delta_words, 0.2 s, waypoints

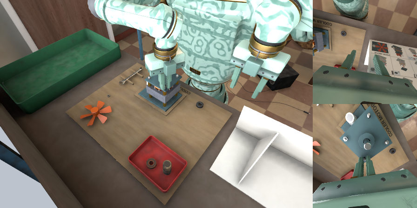R 15 424 443, 0 100 0, 93 0 38, 9. L 234 364 359, 0 100 0, 76 0 -65, 52. Base. Camera 1375, -2 76 65, 100 3 0

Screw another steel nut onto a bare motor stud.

R left 1 down 1 away 1 tipaway 0 open 15 L right 0 B500500500
